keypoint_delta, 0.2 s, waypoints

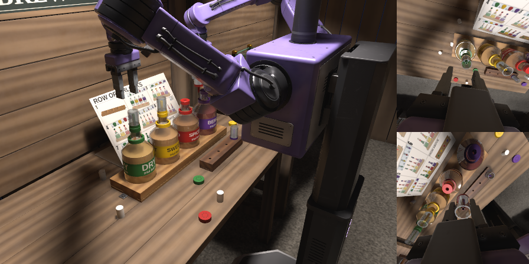R -4 333 1105, 0 100 0, 97 0 26, 34. L -224 313 869, 0 100 0, 56 0 83, 47. Base. Camera 671, -1 46 89, 100 1 0

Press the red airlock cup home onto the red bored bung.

R452501503532501508467501491 L501500501501500503496499496 B500500500
